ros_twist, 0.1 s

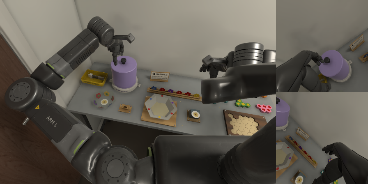R 402 -119 278, 0 0 -100, 100 0 0, 96, tips 15 -12 123, 21 106 124, 4 106 125, -13 107 122, -28 104 102. L 546 272 270, 1 0 -100, -98 20 -1, 62, tips 15 -8 124, 23 -86 126, 6 -86 125, -10 -41 62, -22 -39 57. Base. Camera -50 188 741, 63 -2 -78, 0 -100 3

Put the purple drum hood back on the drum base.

right_twist: {linear: {x: 0.000, y: 0.000, z: 0.000}, angular: {x: 0.00, y: 0.00, z: 0.00}}
right_gripper: {position: 0.096}
right_thumb: {thumb_x: 0.000, thumb_y: 0.000, thumb_z: 0.000}
right_index: {index_x: 0.000, index_y: 0.000, index_z: 0.000}
right_middle: {middle_x: 0.000, middle_y: 0.000, middle_z: 0.000}
right_ring: {ring_x: 0.000, ring_y: 0.000, ring_z: 0.000}
right_little: {little_x: 0.000, little_y: 0.000, little_z: 0.000}
left_twist: {linear: {x: -0.038, y: 0.005, z: 0.015}, angular: {x: 0.00, y: 0.00, z: 0.00}}
left_gripper: {position: 0.070}
left_thumb: {thumb_x: 0.000, thumb_y: 0.000, thumb_z: 0.000}
left_index: {index_x: 0.000, index_y: 0.000, index_z: 0.000}
left_middle: {middle_x: 0.000, middle_y: 0.000, middle_z: 0.000}
left_ring: {ring_x: 0.000, ring_y: 0.000, ring_z: 0.000}
left_little: {little_x: 0.007, little_y: -0.001, little_z: 0.013}
cmd_vel: {linear: {x: 0.000, y: 0.000}, angular: {z: 0.00}}
